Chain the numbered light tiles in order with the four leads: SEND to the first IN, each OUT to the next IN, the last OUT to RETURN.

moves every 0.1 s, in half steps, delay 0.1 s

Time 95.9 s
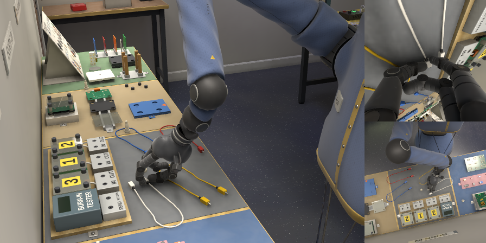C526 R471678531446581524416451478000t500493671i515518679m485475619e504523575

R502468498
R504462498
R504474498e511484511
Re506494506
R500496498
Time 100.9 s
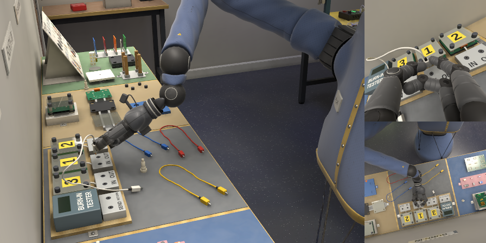C526 R436659545416552483506539592000t500492671i515517679m485475619e518561660

Re504506508
hold
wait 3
R502496496
hold
hold
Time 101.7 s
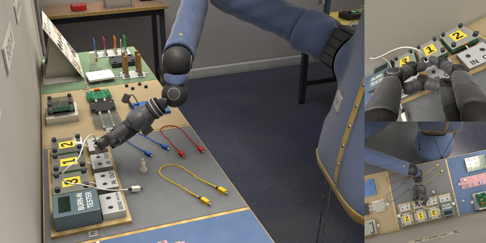C526 R437658544417552483506539592000t500492671i515517679m485475619e517562659

R502496498
hold
R504502498
R506512498
R506520500
R506522500
R504520500
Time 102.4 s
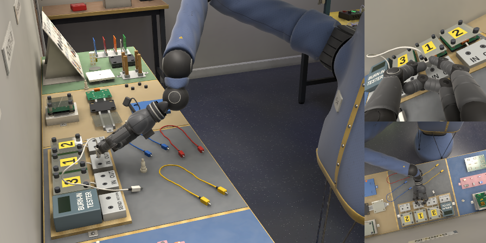C526 R437662544417552483506539592000t500492671i515517679m485475619e517564660

R504516498
R502514496
R502510498
R502508498e502512506
R502508498e502506504
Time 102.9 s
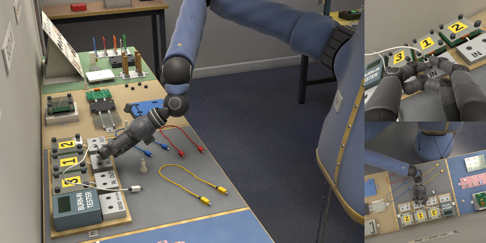C526 R438667544416552483506539592000t500492671i515517679m485475619e516568660

R502508498e502510506
R502510498
hold
hold
R500506496
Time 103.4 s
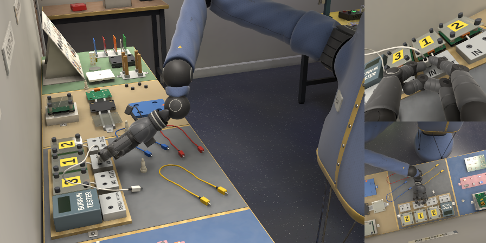C526 R438668544416552483505539592000t500492672i515516678m485475619e516569660

hold
hold
hold
R500502498
R500498498
hold
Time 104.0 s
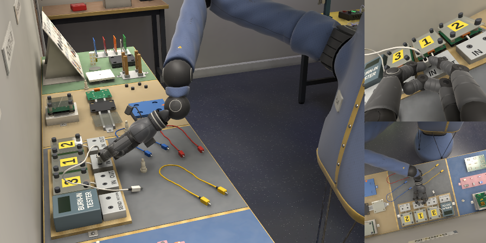C526 R438668544416552483505539592000t500491671i515516678m485475619e516569660

hold
hold
Rt500482502i500514500
Rt500485500i500511498
Rt500485499i500511497
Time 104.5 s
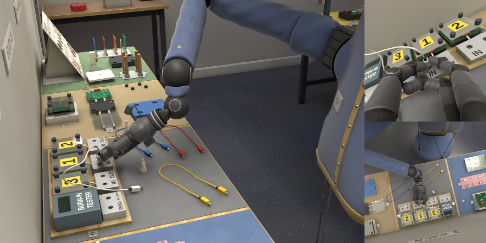C526 R438668544416552483506539592000t500489672i515516678m485475619e516569660

Rt500494497i500512499
Rt500503498i500507502
Rt500506499i500503502
Rt500506500
hold
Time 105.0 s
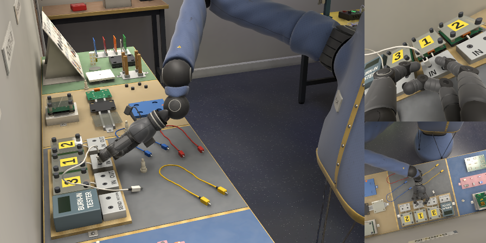C526 R438668544417552483506539592002t500479670i515532678m485475619e516569660

Rt500502500
hold
hold
R496494494502500498500
R490492491
R492492492502500498500
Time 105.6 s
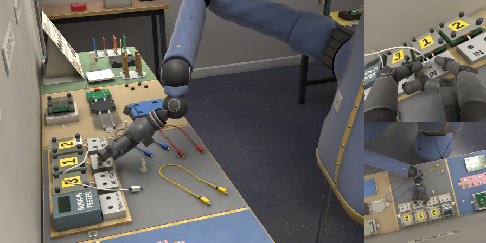C526 R437668544417553483506539592000t500483670i515531678m485475619e515568660

hold
R502496498
hold
Rt500511500i500490501
Ri500483499
Ri500482498
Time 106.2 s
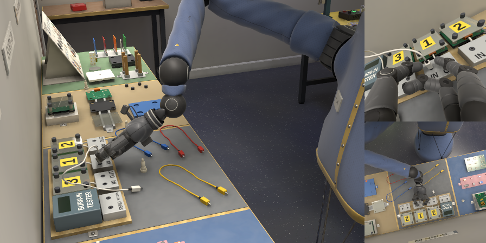C526 R436667543417554483506538592000t500483670i515531678m485475619e514567658

Rt500505499i500481496
Rt500508494i500480494
Rt500508494i500480493
Ri500481492
Rt500508494
